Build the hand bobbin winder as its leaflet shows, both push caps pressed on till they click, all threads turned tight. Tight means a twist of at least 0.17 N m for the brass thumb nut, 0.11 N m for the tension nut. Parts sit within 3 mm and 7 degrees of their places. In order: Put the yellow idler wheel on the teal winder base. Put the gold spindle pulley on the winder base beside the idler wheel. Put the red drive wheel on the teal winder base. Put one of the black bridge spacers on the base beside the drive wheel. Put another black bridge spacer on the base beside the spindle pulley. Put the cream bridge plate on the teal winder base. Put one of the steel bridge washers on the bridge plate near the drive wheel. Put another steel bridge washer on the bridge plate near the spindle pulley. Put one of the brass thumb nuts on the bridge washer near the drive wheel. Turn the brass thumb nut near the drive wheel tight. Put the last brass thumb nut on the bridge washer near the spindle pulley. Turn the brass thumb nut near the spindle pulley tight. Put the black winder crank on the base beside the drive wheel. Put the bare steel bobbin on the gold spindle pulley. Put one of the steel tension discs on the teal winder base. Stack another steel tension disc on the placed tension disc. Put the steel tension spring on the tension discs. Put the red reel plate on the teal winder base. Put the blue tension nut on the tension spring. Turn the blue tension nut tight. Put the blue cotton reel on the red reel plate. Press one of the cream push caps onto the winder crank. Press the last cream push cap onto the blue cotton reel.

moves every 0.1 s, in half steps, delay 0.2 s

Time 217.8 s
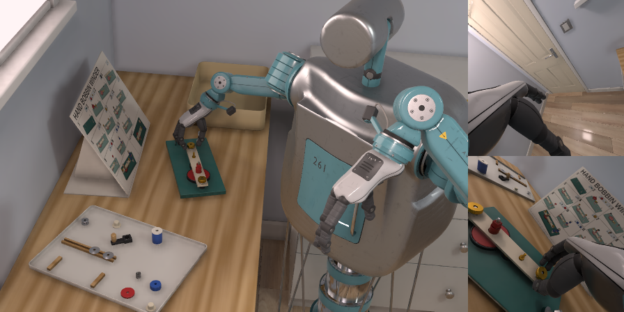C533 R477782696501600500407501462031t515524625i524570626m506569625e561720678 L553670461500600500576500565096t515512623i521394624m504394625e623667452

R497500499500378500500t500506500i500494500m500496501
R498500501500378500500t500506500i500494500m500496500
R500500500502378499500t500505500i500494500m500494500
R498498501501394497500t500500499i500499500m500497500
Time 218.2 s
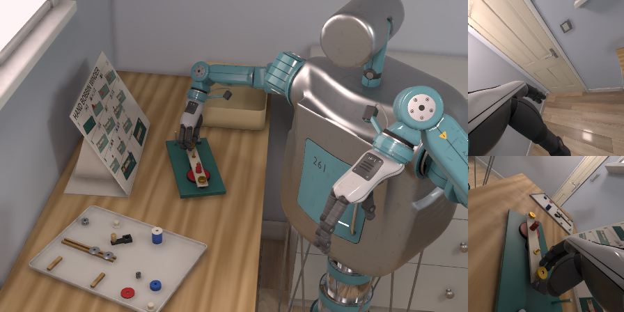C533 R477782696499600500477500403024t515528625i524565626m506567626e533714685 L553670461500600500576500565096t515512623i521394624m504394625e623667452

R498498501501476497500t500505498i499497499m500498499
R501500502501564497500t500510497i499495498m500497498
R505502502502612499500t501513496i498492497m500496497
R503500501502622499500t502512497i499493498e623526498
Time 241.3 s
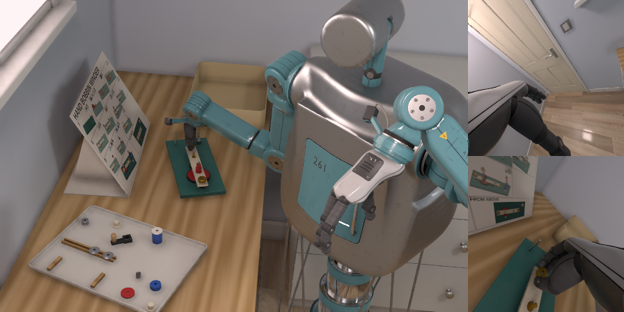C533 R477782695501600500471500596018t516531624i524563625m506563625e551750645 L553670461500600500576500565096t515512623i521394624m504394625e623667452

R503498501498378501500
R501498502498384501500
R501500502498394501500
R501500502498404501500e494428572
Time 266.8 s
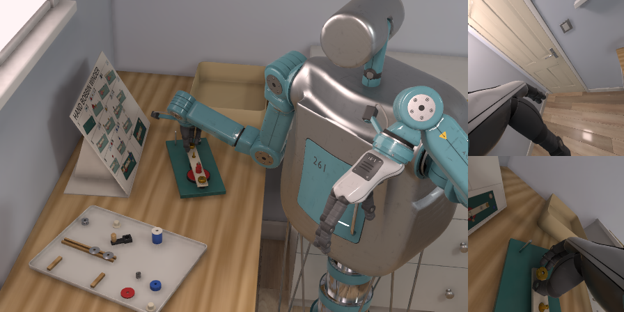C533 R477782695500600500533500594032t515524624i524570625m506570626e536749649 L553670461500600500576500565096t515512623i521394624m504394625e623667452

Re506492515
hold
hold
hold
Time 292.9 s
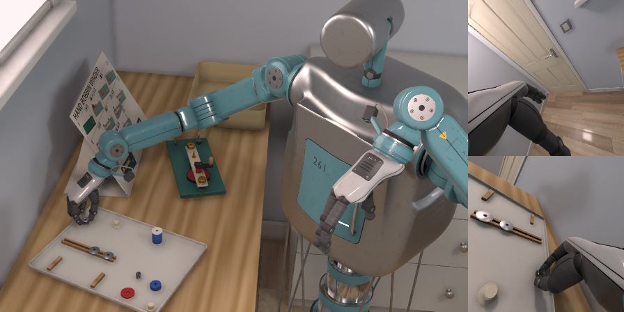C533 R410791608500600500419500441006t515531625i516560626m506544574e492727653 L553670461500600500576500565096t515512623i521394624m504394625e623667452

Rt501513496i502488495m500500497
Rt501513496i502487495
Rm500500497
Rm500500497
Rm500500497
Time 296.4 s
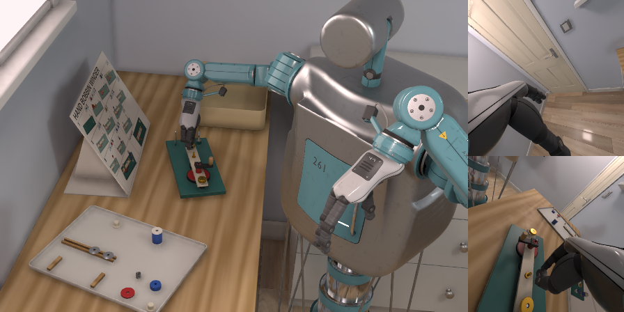C533 R477776684499600499475499403004t515533624i516558625m507544564e544715685 L553670461500600500576500565096t515512623i521394624m504394625e623667452

hold
hold
hold
hold
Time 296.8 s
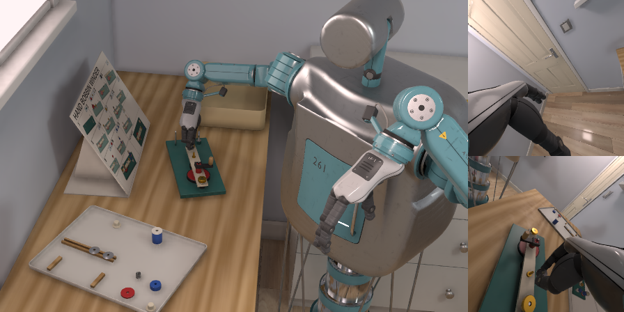C533 R477776684500600500475500403004t515533624i516558624m507544564e544715685 L553670461500600500576500565096t515512623i521394624m504394625e623667452

hold
R510510497504500495500
R519516494509500491500
R517512493507500492500e509506495
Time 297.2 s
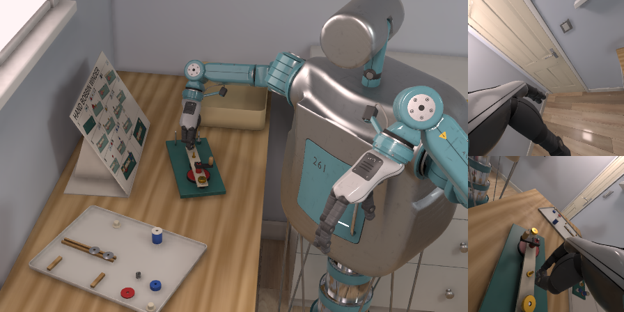C533 R477776684500600500475500403004t515532624i516558624m507544564e545715685 L553670461500600500576500565096t515512623i521394624m504394625e623667452

hold
hold
hold
hold
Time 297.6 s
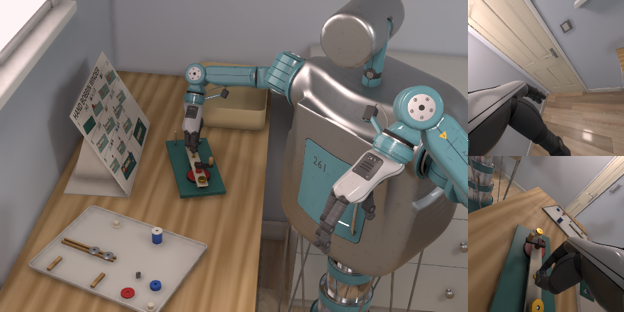C533 R480778683504600504475505403004t515532624i516558624m507544564e546716684 L553670461500600500576500565096t515512623i521394624m504394625e623667452

hold
hold
Rt502513496i502490497m500501499
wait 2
R500504500498500501500
R497510499497500502500
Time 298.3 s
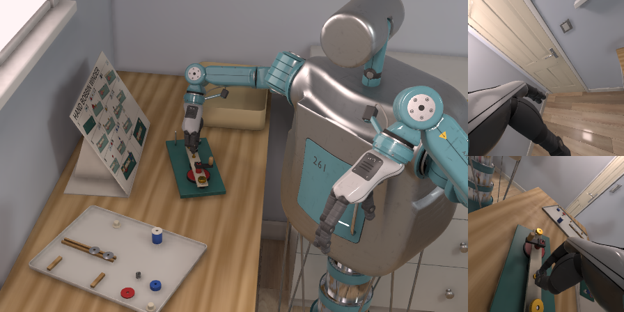C533 R480778683504600504475505403004t515533624i516558625m507545563e546716684 L553670461500600500576500565096t515512623i521394624m504394625e623667452

R497514499497500502500
R499514498
R500520500
R500526500
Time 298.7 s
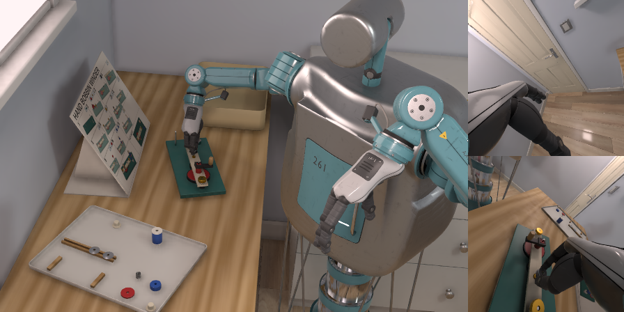C533 R480779683503600502475503403004t515533624i517558625m507545563e545717684 L553670461500600500576500565096t515512623i521394624m504394625e623667452

R501526502
hold
Ri501489496
hold
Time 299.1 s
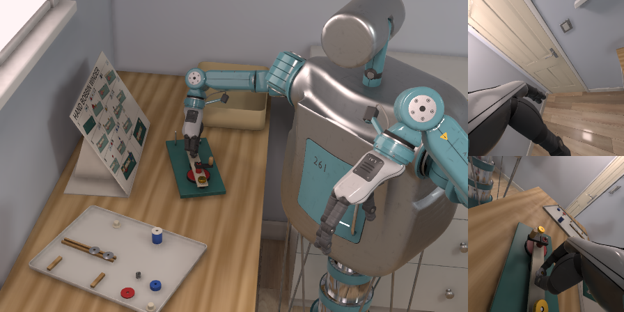C533 R480783683503600502475503403005t516532624i517558625m507545563e545718683 L553670461500600500576500565096t515512623i521394624m504394625e623667452

hold
Rt500508498i501493498
Rt500501500i500499500
R500500500t500499500i500501500
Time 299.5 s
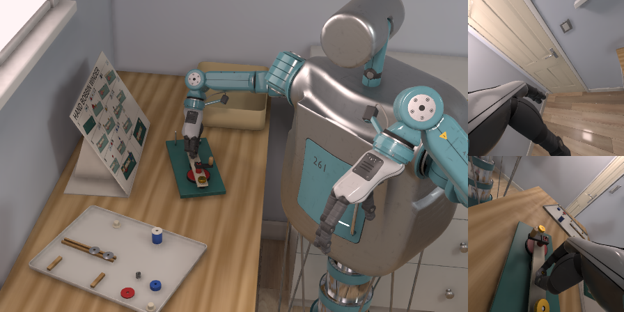C533 R480783683503600502475503403005t516532624i516558625m507545563e545718683 L553670461500600500576500565096t515512623i521394624m504394625e623667452

Rt500499500i500501500
Rt500498500i500502500
Rt500498500i500502500
Rt500494500i500508500m500499503
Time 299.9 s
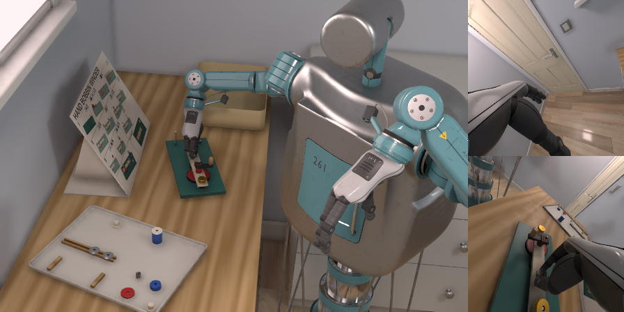C533 R480783683503600502475503403008t515530624i516560625m507545563e545718683 L553670461500600500576500565096t515512623i521394624m504394625e623667452

Rt500496500i499509500
Ri499510500m500499508
Ri499507500m500500504
R499492498m500500503
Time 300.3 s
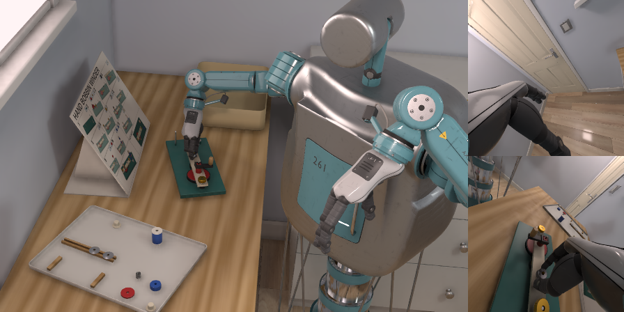C533 R480783683503600502475503403015t515525624i516567625m507544565e545718683 L553670461500600500576500565096t515512623i521394624m504394625e623667452

R498470497m500500502
R496456489i500498500m500499505
R490456478i500497500
R488470475i500496500m500500502
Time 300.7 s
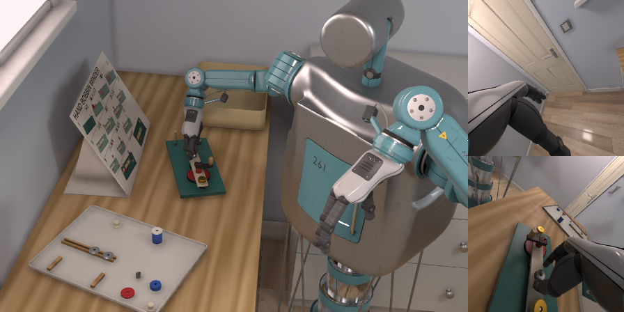C533 R480779683503600502475503403018t515525624i515572625m507544570e546716684 L553670461500600500576500565096t515512623i521394624m504394625e623667452

R493486483m500501501
hold
R500500500
hold
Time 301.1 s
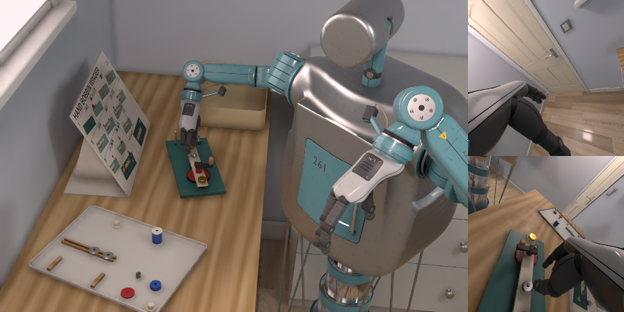C533 R478774678503600502475503403016t515525624i515569625m507544574e546715684 L553670461500600500576500565096t515512623i521394624m504394625e623667452

hold
Rt500498500i500504501
Rt500488502i499515502
Rt500475501i500524501
Rt500468499i500531498
Rt500473497i501524497
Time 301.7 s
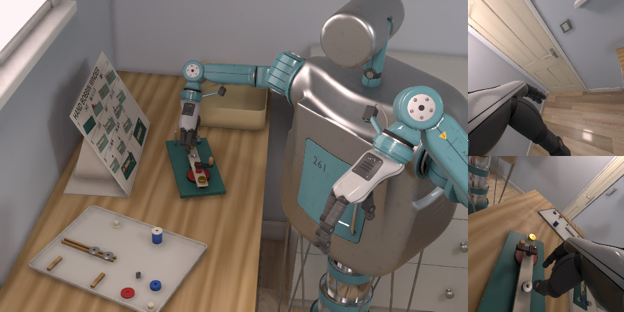C533 R478774679503600502475503403021t515522625i515573626m507544574e546715684 L553670461500600500576500565096t515512623i521394624m504394625e623667452

hold
hold
hold
R490496478500502500500t501501500i500499500
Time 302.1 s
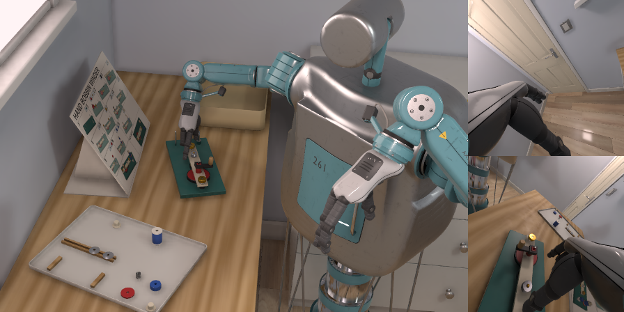C533 R478774679503600502475503403070t515489623i515604624m507544574e546715684 L553670461500600500576500565096t515512623i521394624m504394625e623667452

R480492456500506500500t501503501i500496501
R472490442498506501500t500510503i500490503m500500498
R471488440498506501500t500506501i500499500m499500500
R470488439500508500500t500504501
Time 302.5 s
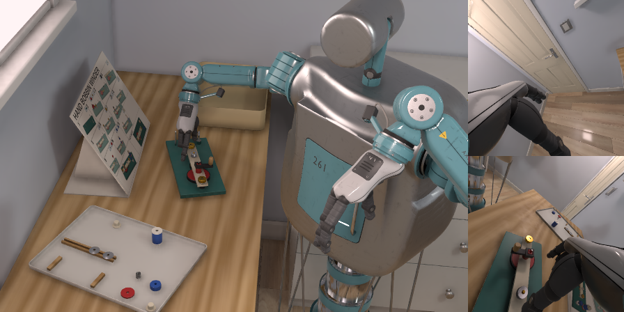C533 R476773674503600502474503404068t515489623i515600626m507544574e545716684 L553670461500600500576500565096t515512623i521394624m504394625e623667452

R471488436500508500500t500505501i500499500m500499499
R471490436498508501500t500502499i500499499m500500501e483504498
R469490437498508501500t500501500i500499500
R469492437498506501500t500504501i500496501m500500499
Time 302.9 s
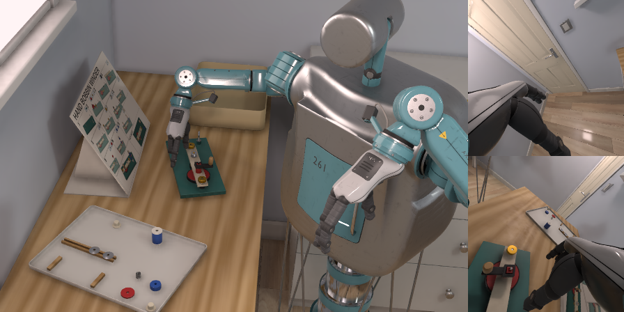C533 R469770659503600502468503405058t515497625i515597626m506544573e542718683 L553670461500600500576500565096t515512623i521394624m504394625e623667452

R471492436499506503500t500501499i500498499m500500501
R470494439499508503500i500498499
R470496439498508501500t500501499i500498499m500500501
R471498436498508501500t500502500i500496498
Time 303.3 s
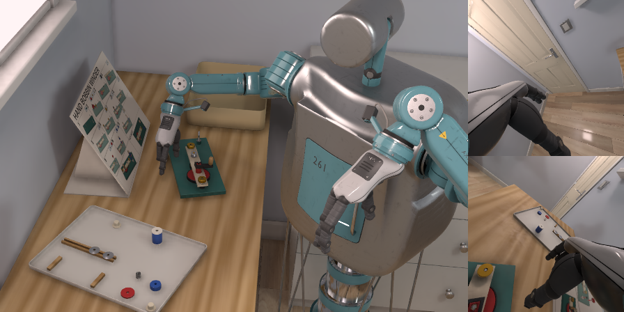C533 R463768646502600501463502407053t515500625i516592626m506544574e536720682 L553670461500600500576500565096t515512623i521394624m504394625e623667452

R471498436498508501500t500504498i500495496
R469498437499506503500i500494493
R470500439501506502500t500504496i500496492
R470500439500508500500t499505493i499496492
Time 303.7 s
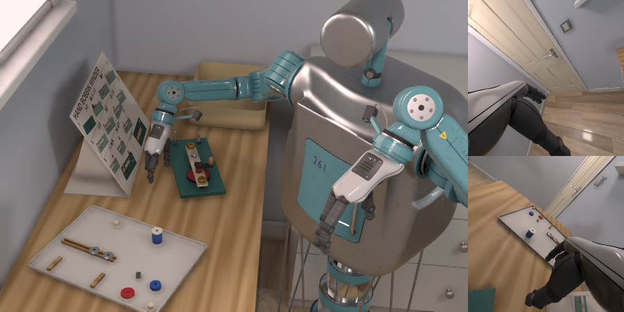C533 R456768633502600501458502409048t516503624i516588623m506544574e528721680 L553670461500600500576500565096t515512623i521394624m504394625e623667452

R471500436498508501500t499506490i499496492
R471500436498508501500t500506490i500496492
R472502438499508503500t500505492i501495494
R471504440499506503500t501505493i501496496
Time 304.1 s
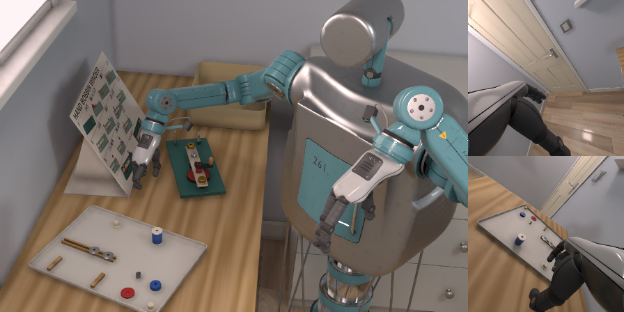C533 R450768619502600501453502412038t515510615i515581612m506544574e518722676 L553670461500600500576500565096t515512623i521394624m504394625e623667452

R470510439498506501500t501505495i501496498
R465518430498508501500i500498500
R462530420499510503500t500501500i500498500
R460540412499510503500t500504499i501496499m500500498
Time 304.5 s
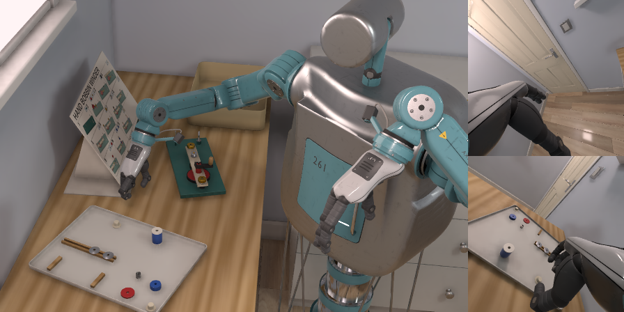C533 R444770606501600500448501414029t516516607i516576607m506544574e508724670 L553670461500600500576500565096t515512623i521394624m504394625e623667452

R458548409498510501500t500502500i500499500m501500500
R458550409498510501500t500503499i500498500m500500499
R461548414499510503500i500500501m500500501
R472544433499508503500i500498500
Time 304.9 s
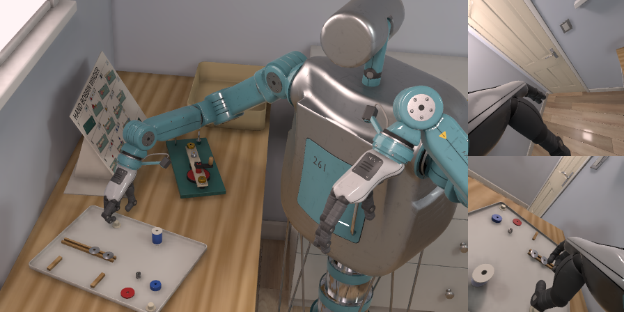C533 R436777590501600500443501418025t516519606i517573607m506544573e501729659 L553670461500600500576500565096t515512623i521394624m504394625e623667452

R482536455t501503499i501496499m500500498
R490522478t501500500i500501500m500500501
R496510493501502502500i500502500m500500501
R500502500t500499501
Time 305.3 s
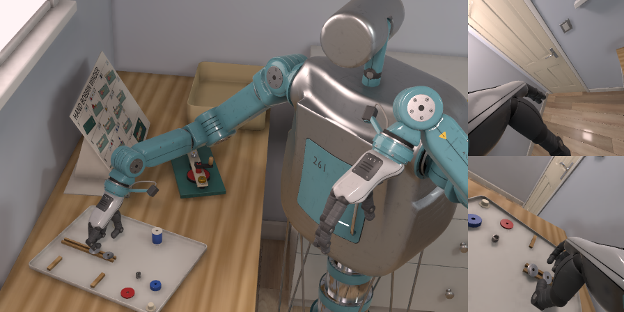C533 R430786576500600500439500421022t516521606i517572607m506544574e496735644 L553670461500600500576500565096t515512623i521394624m504394625e623667452

hold
hold
hold
hold
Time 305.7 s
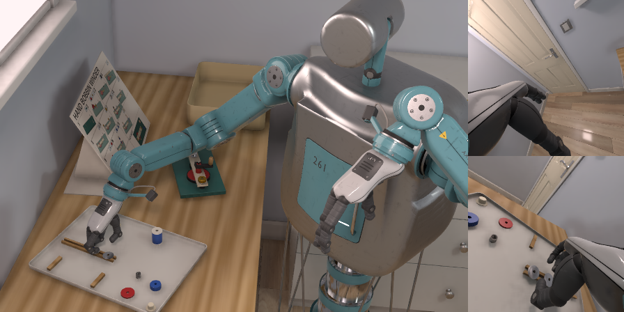C533 R429787575499600501438500422023t517521607i517574607m506544575e496736643 L553670461500600500576500565096t515512623i521394624m504394625e623667452

hold
R508512493497500499500
R512524489
R511532491
R505530497
R503520501
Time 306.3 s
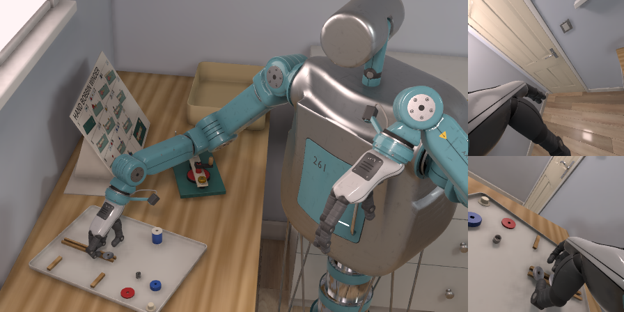C533 R431790574500600499438499422023t517521607i517574607m506544575e497737642 L553670461500600500576500565096t515512623i521394624m504394625e623667452

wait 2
Rt500503500i500498501
Rt500505500i500495501
Ri500495500
Rt501503500i501495500
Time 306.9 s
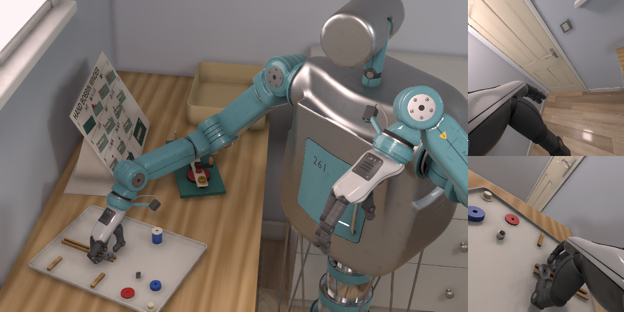C533 R431794574500600499438499422023t517521607i517574607m506544575e498738641 L553670461500600500576500565096t515512623i521394624m504394625e623667452

Ri501495500
Rt501501500i501495500
Rt500502500i500495500
Rt500503500i500495500
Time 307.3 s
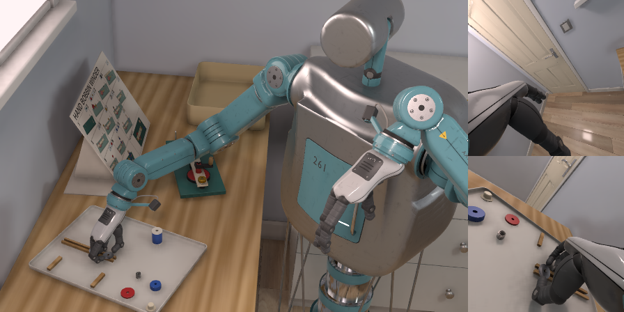C533 R431794574500600499438499422015t517526607i517567608m506544575e498738641 L553670461500600500576500565096t515512623i521394624m504394625e623667452

Rt500499500i500499500
Rt500501499i501498499m500500498
R500502500t500502498i501497498m500500497
Rt500504498i500496498m500500497
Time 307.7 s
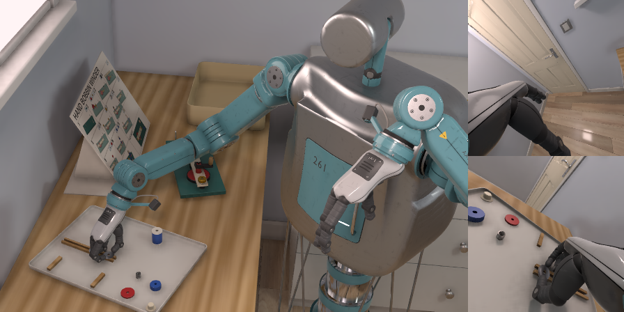C533 R431793574500600499438499422012t517527607i518564608m506544575e498738641 L553670461500600500576500565096t515512623i521394624m504394625e623667452

Rt500504499m500500497
Rm500500497
Ri501495498m500500497
Rm500500497
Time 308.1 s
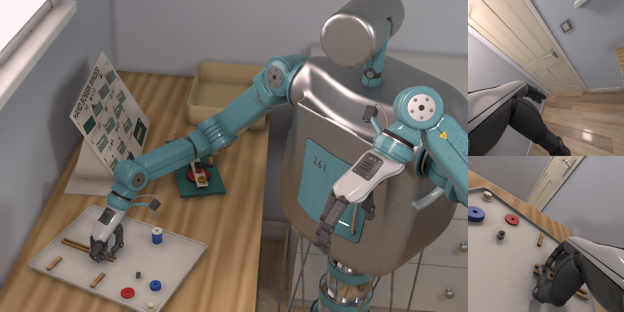C533 R431794574500600499438499422012t518527607i518564608m506544571e498738641 L553670461500600500576500565096t515512623i521394624m504394625e623667452

R500496500
R500488500m500500497
R502478508
R509468525
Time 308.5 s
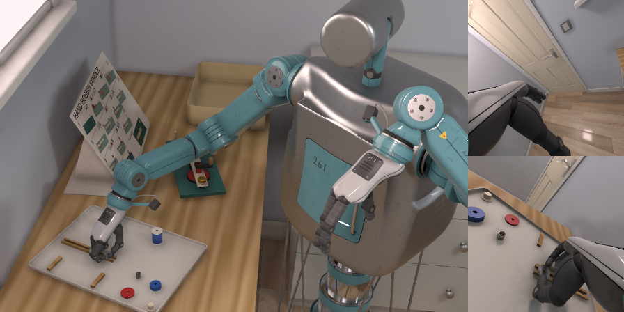C533 R431793574500600499438499422011t518528607i518564608m506544568e498738641 L553670461500600500576500565096t515512623i521394624m504394625e623667452

R517462550
R524458576
R531458593e531466588
R533456596e538460589
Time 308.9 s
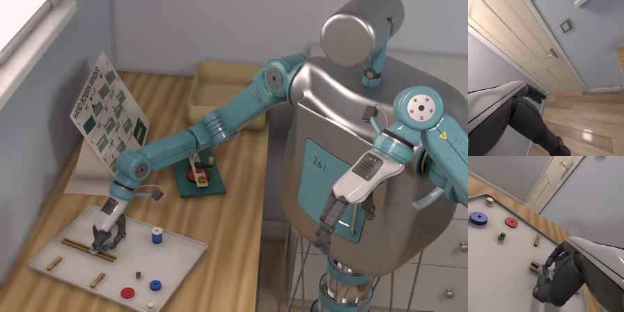C533 R433787579499600499438499422011t518528607i518564608m506544566e499736648 L553670461500600500576500565096t515512623i521394624m504394625e623667452

R536456597e542454584
R534456598e549452576
R535462600e558458566
R535470604e567468554
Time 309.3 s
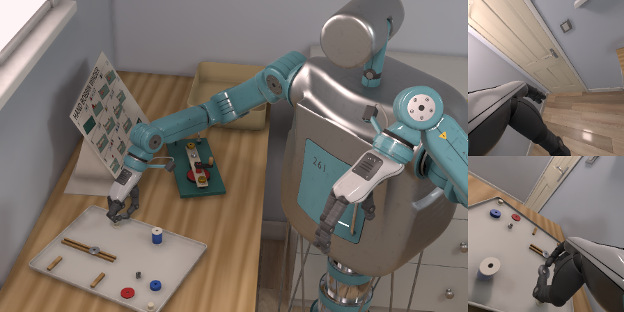C533 R441777601499600499438499422011t518528607i518564608m506544566e510725671 L553670461500600500576500565096t515512623i521394624m504394625e623667452

R536480606e573478544
R537488607e573484532
R538494609
R536498610502500499500
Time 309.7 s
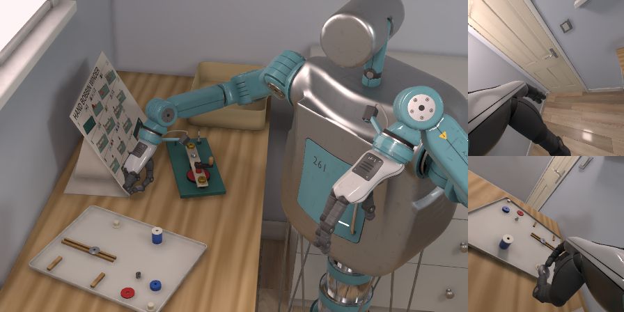C533 R447771620499600499438499421011t518528607i518564608m506544566e521721679 L553670461500600500576500565096t515512623i521394624m504394625e623667452

R536502610
R536502608
R537502607
R537502607
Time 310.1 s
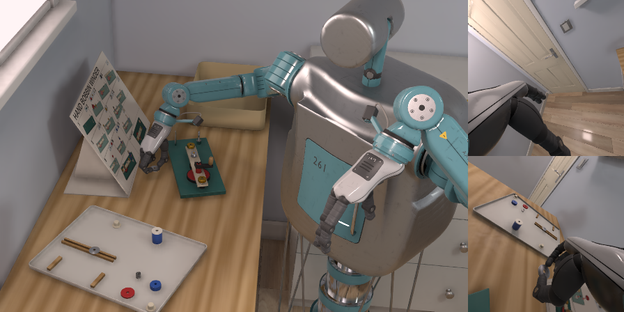C533 R456770646500600499438499421011t518528607i518564608m506544566e539717684 L553670461500600500576500565096t515512623i521394624m504394625e623667452

R537502607e537508493
R536506606e529512491
R538510605
R536510606
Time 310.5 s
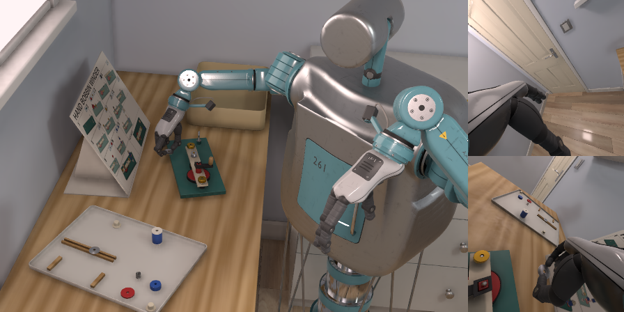C533 R464770668499600499438499421011t518528607i518564608m506544566e547718683 L553670461500600500576500565096t515512623i521394624m504394625e623667452

R536512606
R536514606
R537514603
R536514601
